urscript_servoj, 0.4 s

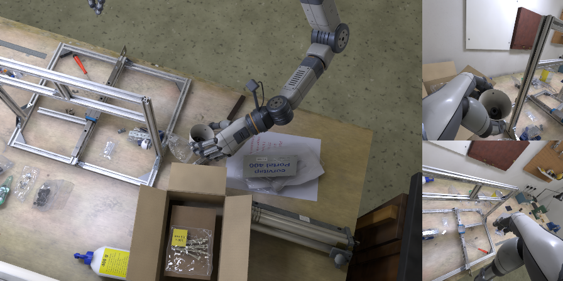R joints 104 22 -89 109 -112 90 -92, 443 9 448, 0 0 -100, 100 0 0, 96, tips 15 -12 123, 21 106 124, 4 106 125, -13 107 122, -28 104 102. L joints -26 18 34 104 85 -37 -11, 391 347 232, 57 -53 -63, -80 -53 -28, 56, tips 15 -10 125, 21 -82 125, 4 -81 126, -12 -76 122, -27 -78 109. Torso joints 817. Camera 594 728 1321, -19 -31 -93, -88 47 3
servoj([1.8215, 0.3758, -1.5548, 1.9089, -1.9606, 1.5694, -1.6112]) # right
rq_move(0) # right
set_thumb([0.015, -0.012, 0.123]) # right
set_index([0.021, 0.106, 0.124]) # right
set_middle([0.004, 0.106, 0.125]) # right
set_ring([-0.013, 0.107, 0.122]) # right
set_little([-0.028, 0.104, 0.102]) # right
servoj([-0.4552, 0.3228, 0.5905, 1.8103, 1.4770, -0.6489, -0.1950]) # left
rq_move(106) # left
set_thumb([0.015, -0.010, 0.125]) # left
set_index([0.021, -0.082, 0.125]) # left
set_middle([0.004, -0.081, 0.126]) # left
set_ring([-0.012, -0.076, 0.122]) # left
set_little([-0.027, -0.078, 0.109]) # left
set_torso([0.817])

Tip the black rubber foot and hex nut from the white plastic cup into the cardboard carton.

servoj([-0.2239, 0.3498, 0.5846, 1.5831, 1.3211, -0.3754, -0.3686]) # left
rq_move(146) # left
set_thumb([0.015, -0.018, 0.124]) # left
set_index([0.021, -0.077, 0.125]) # left
set_middle([0.004, -0.079, 0.125]) # left
set_ring([-0.012, -0.077, 0.122]) # left
set_little([-0.027, -0.079, 0.109]) # left
